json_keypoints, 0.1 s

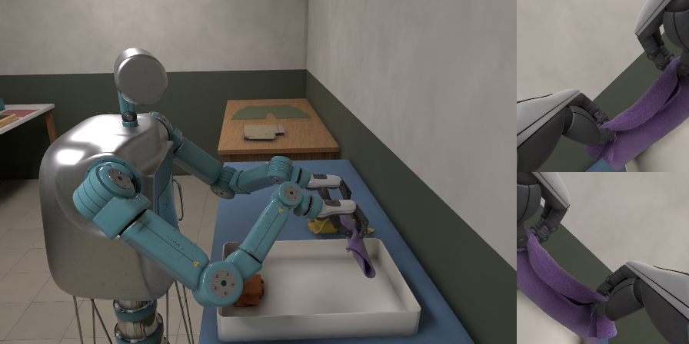R 633 -75 236, 50 1 -87, 87 0 50, 3, tips 15 36 124, 22 53 126, 4 55 126. L 632 85 236, 50 1 -87, -87 0 -50, 3, tips 15 -36 125, 21 -54 126, 5 -55 126. Base. Camera 358 -1022 791, 2 93 -37, 100 -3 -2
{"right": {"points": [573.3, -75.6, 339.9, 623.1, -74.7, 230.2, 643.3, -74.7, 241.8], "thumb": [15.4, 36.0, 124.4], "index": [22.4, 53.4, 125.7], "middle": [4.4, 55.1, 126.1]}, "left": {"points": [571.7, 84.1, 339.8, 621.8, 85.1, 230.2, 641.6, 85.2, 241.7], "thumb": [14.8, -36.4, 125.1], "index": [21.0, -54.1, 125.7], "middle": [4.6, -54.5, 125.7]}, "base": [0.0, 0.0, 0.000]}

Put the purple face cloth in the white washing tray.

{"right": {"points": [572.8, -74.1, 340.3, 624.2, -73.5, 231.3, 641.5, -73.4, 241.4], "thumb": [17.0, 51.7, 119.3], "index": [20.4, 42.3, 121.3], "middle": [4.6, 48.7, 122.5]}, "left": {"points": [571.2, 85.5, 339.9, 622.7, 86.3, 231.1, 640.0, 86.4, 241.1], "thumb": [17.0, -56.5, 117.9], "index": [19.7, -41.4, 120.4], "middle": [4.8, -48.0, 122.6]}, "base": [2.9, -20.1, 0.002]}
